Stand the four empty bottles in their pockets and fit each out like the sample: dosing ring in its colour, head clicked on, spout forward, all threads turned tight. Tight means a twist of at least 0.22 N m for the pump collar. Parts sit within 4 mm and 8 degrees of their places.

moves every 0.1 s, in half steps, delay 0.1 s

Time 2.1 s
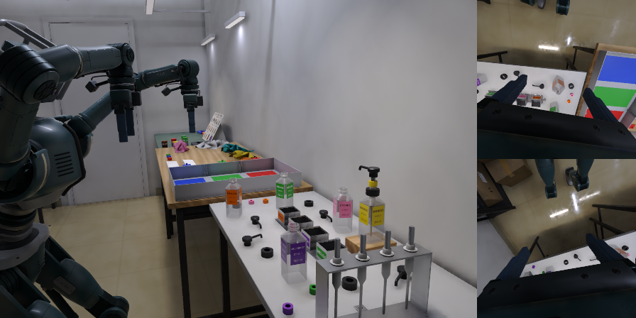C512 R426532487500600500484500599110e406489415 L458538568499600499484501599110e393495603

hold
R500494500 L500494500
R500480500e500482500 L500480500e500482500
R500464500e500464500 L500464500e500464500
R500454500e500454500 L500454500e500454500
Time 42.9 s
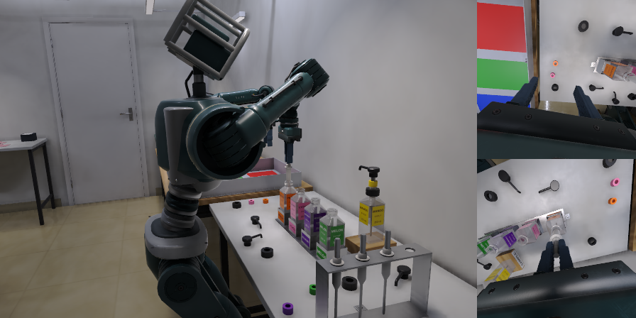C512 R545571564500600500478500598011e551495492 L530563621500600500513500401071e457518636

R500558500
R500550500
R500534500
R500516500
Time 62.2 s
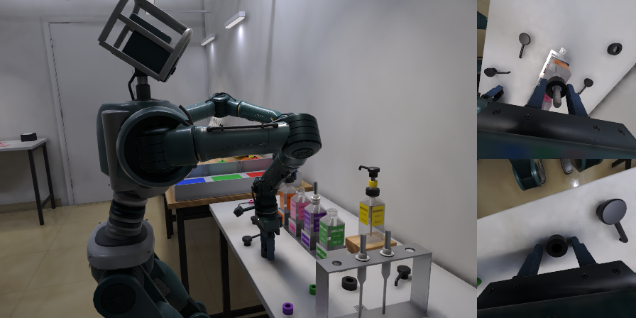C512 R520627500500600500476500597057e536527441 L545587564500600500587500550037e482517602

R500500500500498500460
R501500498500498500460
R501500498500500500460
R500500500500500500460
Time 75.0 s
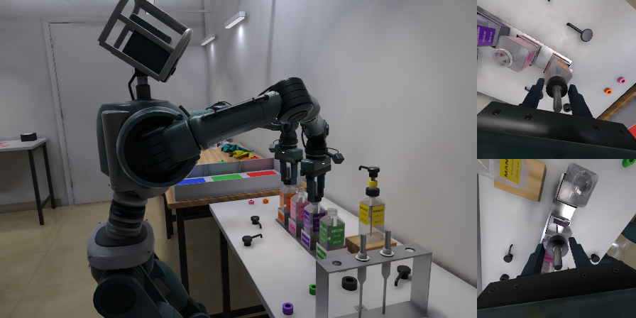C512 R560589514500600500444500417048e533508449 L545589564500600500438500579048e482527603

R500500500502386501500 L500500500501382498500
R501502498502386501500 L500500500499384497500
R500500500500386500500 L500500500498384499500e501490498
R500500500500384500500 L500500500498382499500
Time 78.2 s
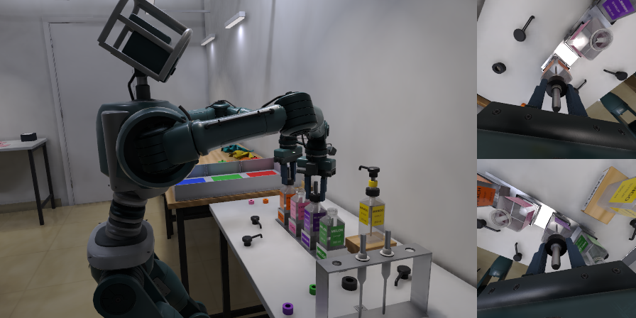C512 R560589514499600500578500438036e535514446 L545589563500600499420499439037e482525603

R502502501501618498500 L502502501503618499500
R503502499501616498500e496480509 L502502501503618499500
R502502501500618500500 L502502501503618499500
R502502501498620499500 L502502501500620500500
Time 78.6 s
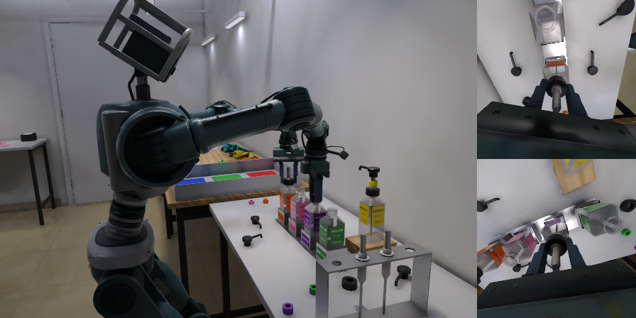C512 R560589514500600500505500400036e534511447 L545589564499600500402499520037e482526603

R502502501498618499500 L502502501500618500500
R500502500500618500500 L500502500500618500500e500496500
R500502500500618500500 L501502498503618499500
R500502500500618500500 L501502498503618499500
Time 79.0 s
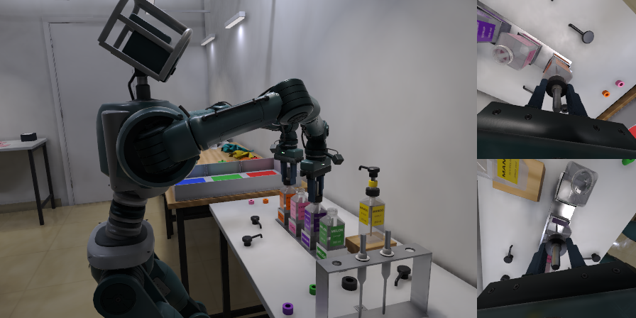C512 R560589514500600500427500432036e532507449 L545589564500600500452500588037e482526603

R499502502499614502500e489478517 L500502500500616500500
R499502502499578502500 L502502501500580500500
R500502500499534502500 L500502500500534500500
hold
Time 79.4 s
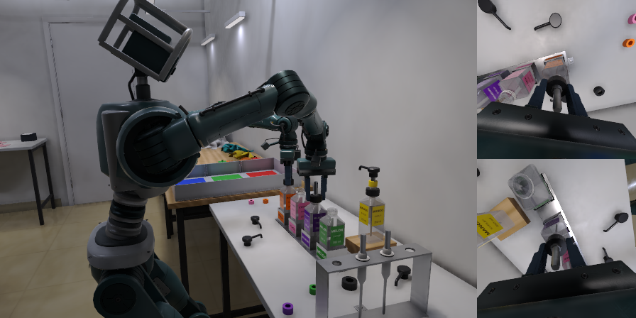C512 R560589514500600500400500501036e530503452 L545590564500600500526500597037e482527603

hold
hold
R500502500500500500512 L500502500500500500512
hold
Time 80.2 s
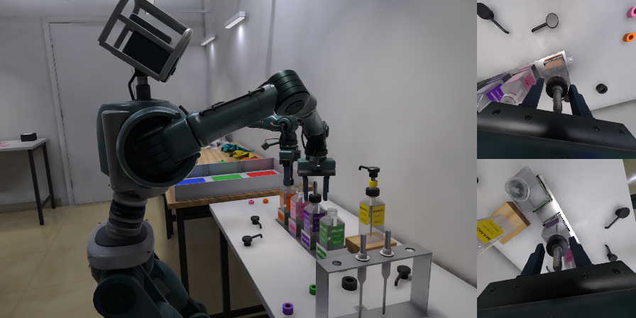C512 R560590514500600500400500504048e530503452 L545590564500600500529500596049e482527603

R500500500500416500500 L500498500500416500500
R501500498502390501500 L500500500500390500500
R500500500502384501500 L500500500501382498500
R501500498500384500500 L500500500499382497500
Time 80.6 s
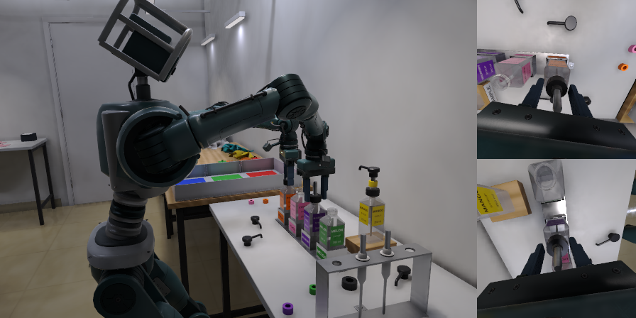C512 R560589514500600500411500454048e532506450 L545590564500600500478500598049e482527603

R500500500500382500500 L500500500498382499500e500494500
R500500500500382500500 L500500500498382499500
R500500500501382498500 L501500498498382499500
R501500498501384498500 L500502500498382499500
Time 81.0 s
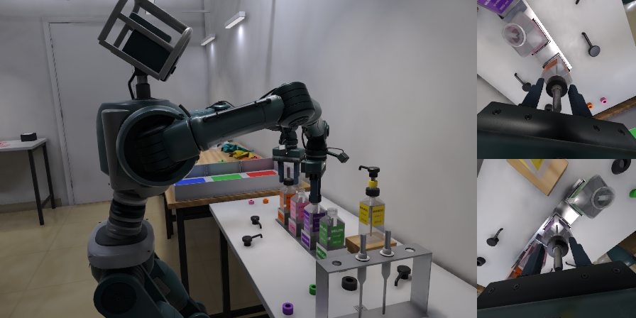C512 R560589514500600500477500403048e534510448 L545589564500600500412500547049e482526603

R500500500500384500500 L500500500500382500500e502490496
R500500500500384500500e504516497 L500500500500382500500
R500500500502382501500 L500498500498382499500
R500500500502382501500 L499500502499382497500
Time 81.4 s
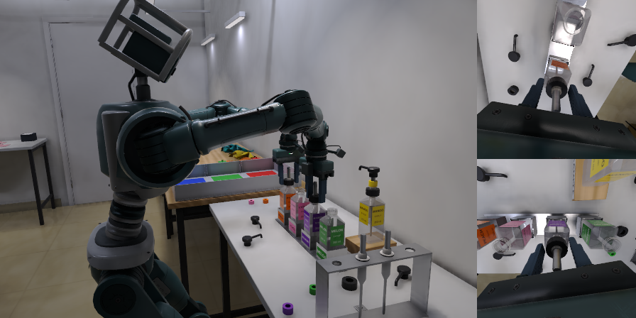C512 R560589514500600500558500419048e534514446 L545590563500600500407500463049e482525603

R500502500500382500500 L500502500500382500500
R500500500500384500500 L500500500500382500500
R501500498500382500500e501504498 L500500500498382499500
R500500500500382500500 L500500500499382497500
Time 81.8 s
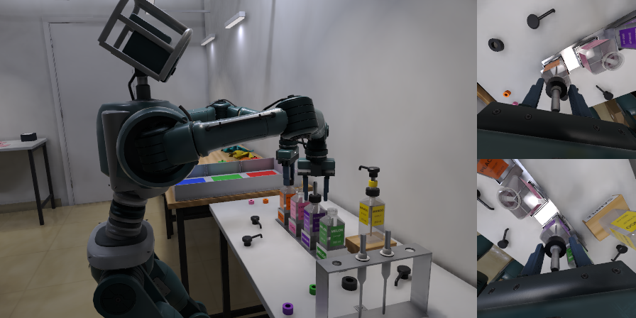C512 R560589514500600500600500491048e535517445 L545590564500600500468500405049e482524603

R500500500500382500500 L500500500500382500500
R500502500502384501500 L500500500500382500500e502490496
R501500498502384501500 L500500500498382499500
R500500500500382500500 L500498500499382497500
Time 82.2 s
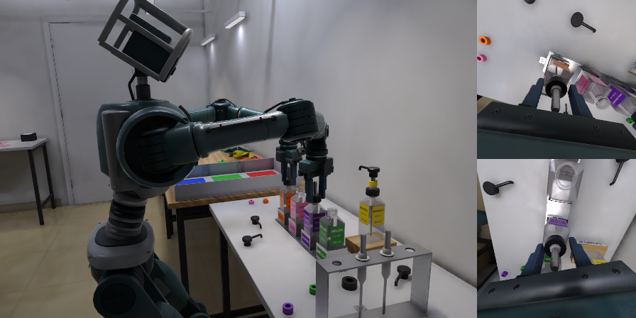C512 R560589514500600500572500570048e536519444 L545590564500600500552500414049e482523603

R499500502500384500500 L500500500500386500500
R500502500500420500500 L500500500500420500500
R503500499500468500500 L500500500500466500500
R500500500
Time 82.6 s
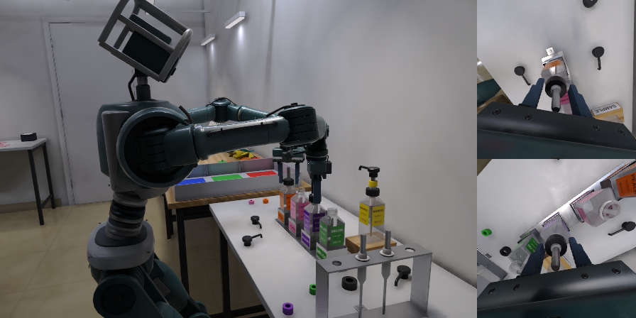C512 R560589514500600500504500600048e536521444 L545590564500600500596500473049e482522602

hold
R500500500500500500460 L500502500500502500460
R500500500500500500460 L500500500500500500460
R500500500500500500460 L498500499500500500460
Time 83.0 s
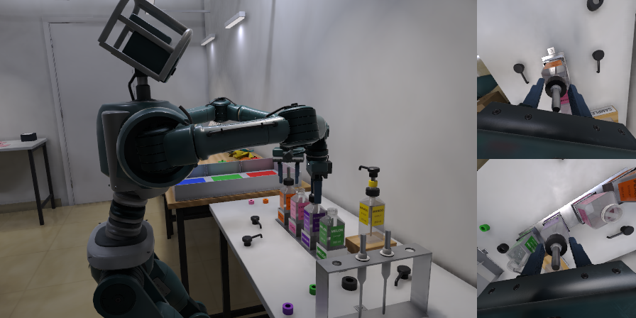C512 R560589514500600500501500600048e536521444 L545590564500600500597500476043e482522603

R500500500500500500461 L500500500500500500490
R500500500500504500500 L500500500500504500490
R500500500500538500500 L500500500500540500490
R500500500500582500500e498486504 L500502500500586500500
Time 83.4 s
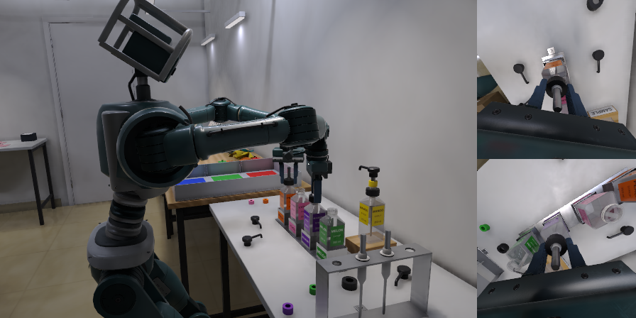C512 R560589514500600500502500600037e536521444 L545590564500600500597500475037e482522603

R499500502500608500500 L500502500501614503500
R499502502500614500500 L500502500501620503500
R499502502500616500500 L500502500502622501500e500500500
R499502502501614498500 L499502502502622501500
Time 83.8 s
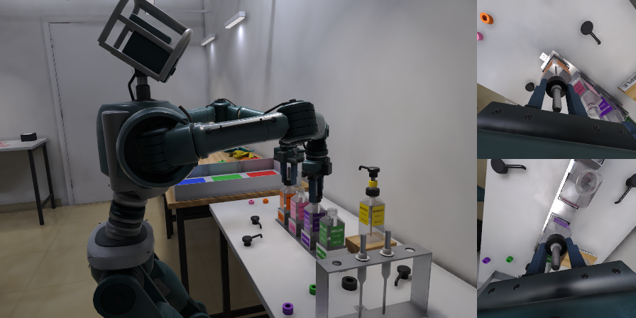C512 R560590514500600499566501575037e535519445 L545590563500600500555500417037e482524603

R502502501501616498500 L499502502502622501500
R502502501500616500500 L501502503502622501500
R502502501500614500500 L501502503504622502500
R502502501501614498500e497482505 L502502501504622502500
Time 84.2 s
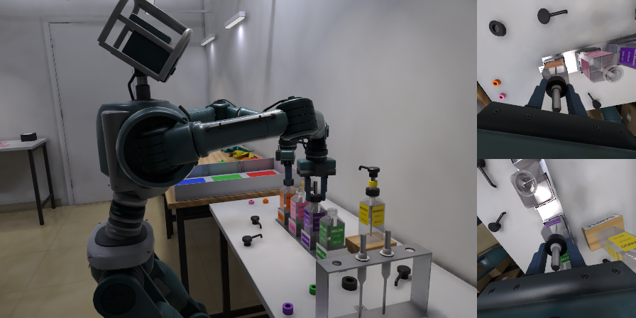C512 R560590514499600499600501501037e535517445 L545590563500600499470499405037e482525603

R502502501501614498500 L502502501503620499500
R502502501499614497500 L502502501503620499500
R502502501498616499500 L501502503503622499500
R502502501498616499500 L502502501503622499500
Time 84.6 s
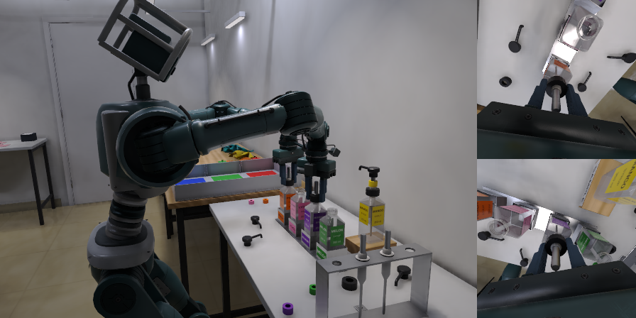C512 R560590514500600500568500426037e535514446 L545590563500600500407499463037e482526603

R502502501498616499500 L502502501500622500500e500498500
R502502501498614499500 L503502499500618500500
R502502501500614500500e493478510 L501502498500582500500
R500502500500614500500 L500500500501536498500
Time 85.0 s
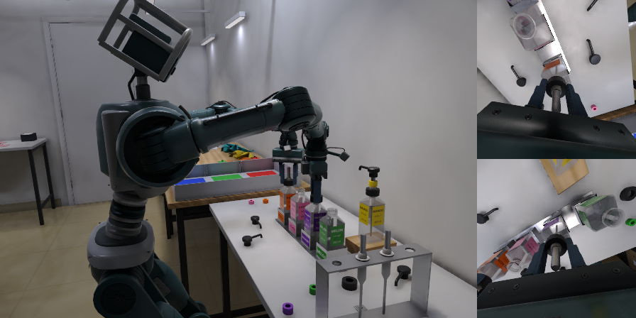C512 R560590514500600500490500400037e534511448 L545590564499600500412500548037e482526603

R500502500500616500500
R499502502500616500500
R499502502500614500500
R499502502500612500500
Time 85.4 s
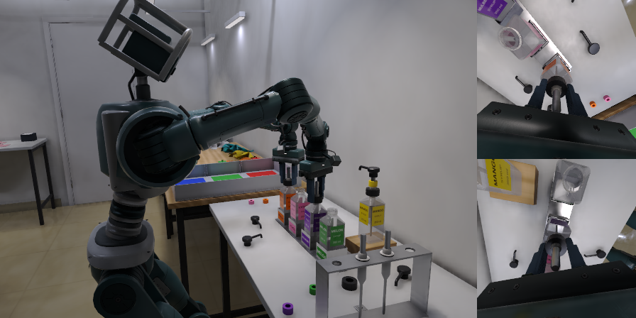C512 R560590514500600500419500441037e532507450 L544590564500600500421500561037e482526603

R500502500500578500500
R500502500500532500500
hold
hold
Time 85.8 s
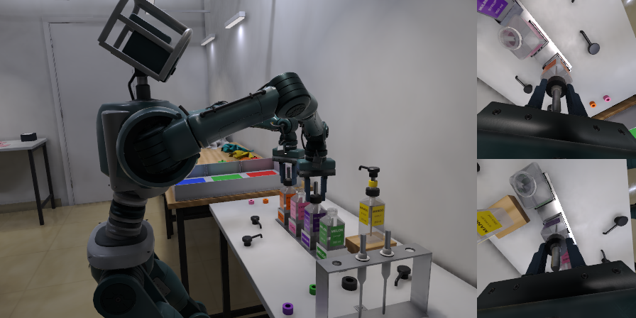C512 R560590514500600500400500493037e531505451 L545590564500600500421500561037e482526603

L503500499500516500500
L503500499500530500500
L500500500500536500500
L500500500500538500500
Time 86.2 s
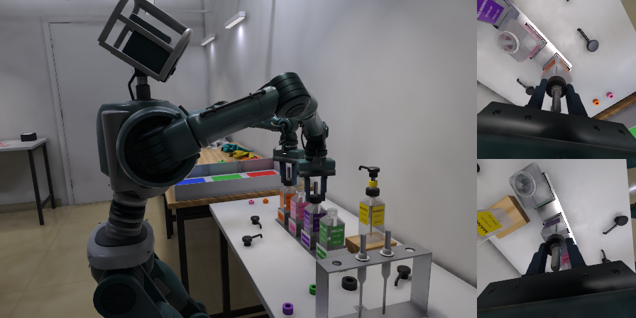C512 R560590514500600500400500493037e531505451 L545590564499600500428500569037e482526603

L500500500500534500500
L500500500500528500500
L500500500500524500500
L500500500500524500500
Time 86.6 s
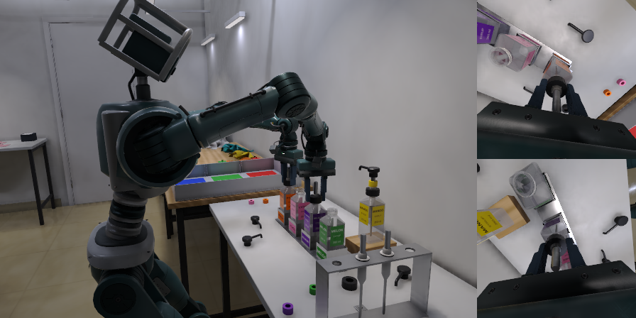C512 R560590514500600500400500492037e531505451 L545590564500600500447500585037e482527603

L500500500500524500500
L500500500500524500500
L500500500500524500500
L500500500500524500500
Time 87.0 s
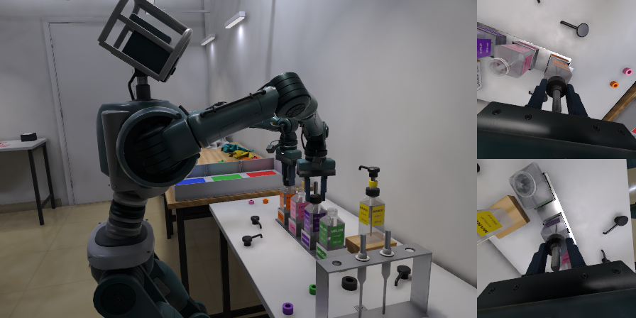C512 R560590514500600500400500492037e531505451 L545590564500600500462500593037e482527603

L500500500500526500500
L500500500502524501500
L501500498502520501500
L500500500500514500500
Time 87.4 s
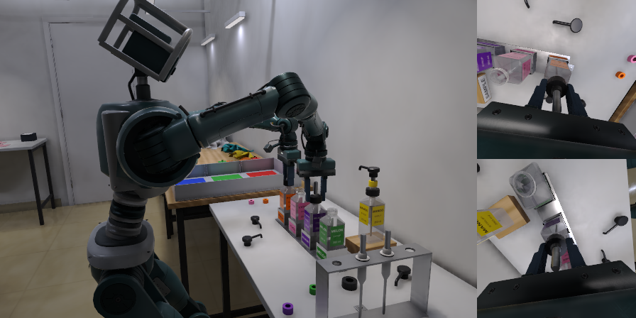C512 R560590514500600500400500492037e531505451 L545590564500600500478500598037e482527603

R500500500 L500500500500496500500
hold
hold
hold
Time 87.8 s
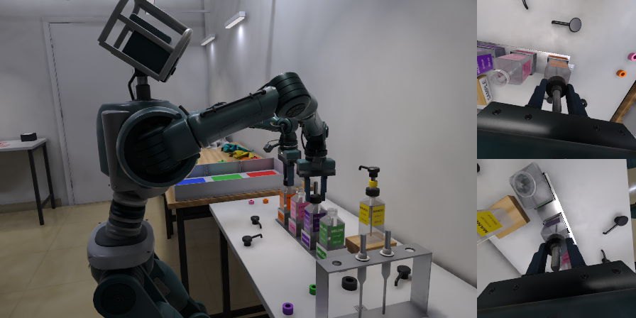C512 R560590514500600500400500492037e531504451 L545590564500600500480500598037e482527603

hold
R500500500500500500512 L500500500500500500516
R500500500500492500500 L500496500
R500500500500452500500 L500480500
R500500500500408500500 L500456500
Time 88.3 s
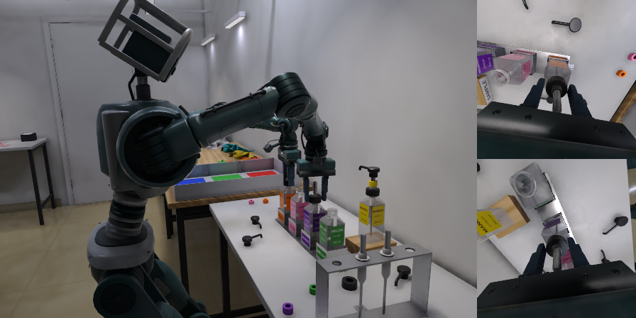C512 R560590514500600500400500490048e531505451 L545590564500600500480500598051e482527603

R501500498500386500500 L500426500
R501498498500384500500 L496408507500500500492
R502500501500382500500 L486426542500496500500
R502500501500382500500 L473460581500492500500
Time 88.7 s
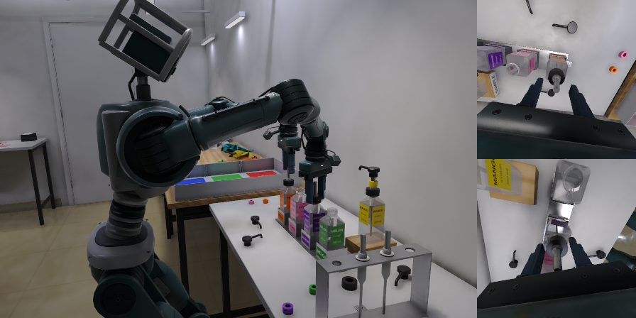C512 R560590514500600500434500425049e533508449 L545576564500600500480500598047e481521604

R500500500500382500500 L467496607500488500500
R500500500500382500500 L465522610502488501500
R500500500500382500500e503512495 L465542610502488501500e438516543
R500500500500384500500 L465552606500488500500
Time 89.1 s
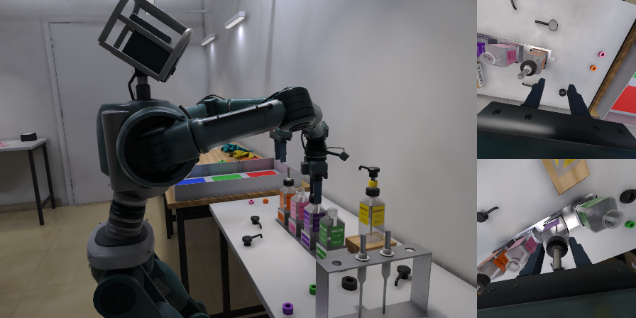C512 R560590514500600500514500401049e534513447 L538573584501600500472500596044e469521613

R500500500502382501500 L466560604500488500500
R501502498500382500500 L470568597500488500500
R501500498500382500500 L473580585500486500500
R500500500500382500500 L475590577502486501500
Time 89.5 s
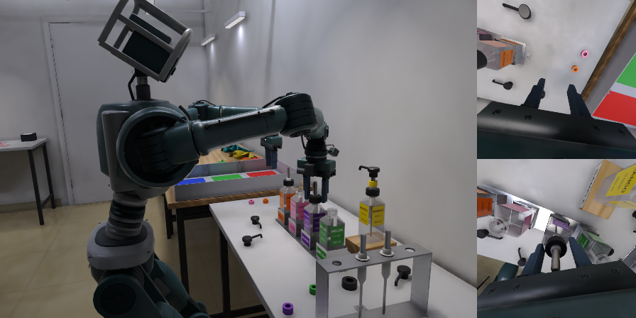C512 R560590514501600500584499446049e535516445 L531585605501600500464500593044e458526620

R500500500500382500500e502508496 L479598565502488501500
R500502500500382500500 L486602551500490500500
R500502500499382502500 L490596533500490500500
R500500500499384502500 L494578517500492500500
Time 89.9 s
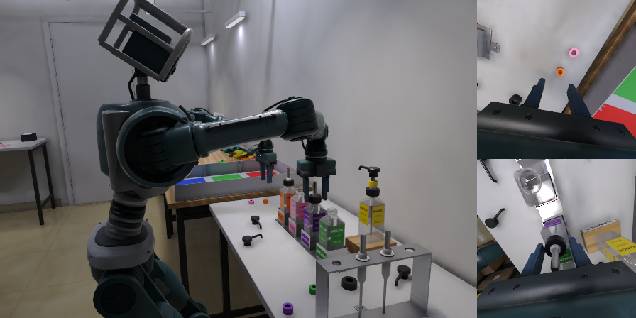C512 R560590514501600500596499529049e535518445 L527606619500600500456500590044e454534621

R501498498500382500500 L498552508
R500500500500382500500e501506498 L501532503
R500500500500382500500 L501514498
R500500500500390500500 L500504500
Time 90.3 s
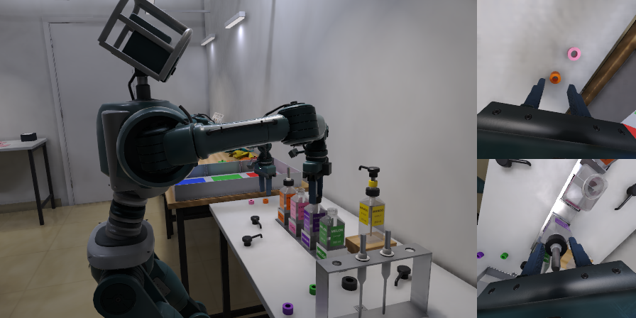C512 R560590514501600500540500592049e536520444 L526618622500600500452500588044e455539620

R500500500500430500500
hold
L500500500
hold
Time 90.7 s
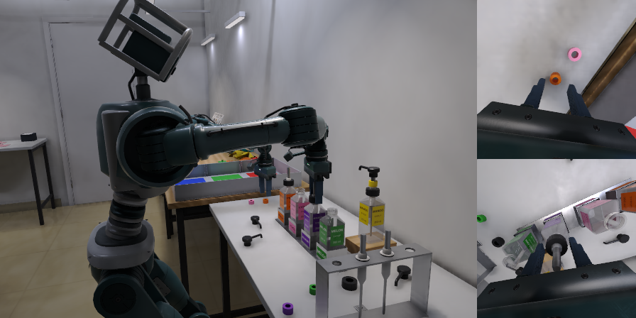C512 R560590514501600500488500599049e536522444 L526619622500600500452500588044e455539620

hold
R500500500500500500460
R500500500500500500460
R500500500500500500460
R500500500500500500460
